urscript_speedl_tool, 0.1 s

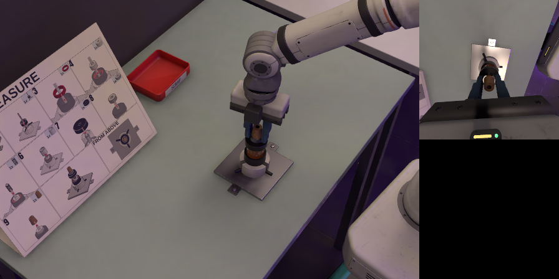R 101 986 856, 0 100 0, 91 0 -42, 26. Base. Camera 1108, 0 76 65, 100 0 0

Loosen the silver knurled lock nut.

speedl(in_tool([0.000, 0.000, 0.000, -0.01, 0.01, -2.22]), a=5)
rq_move(220)
set_base([0.000, 0.000, 0.00])
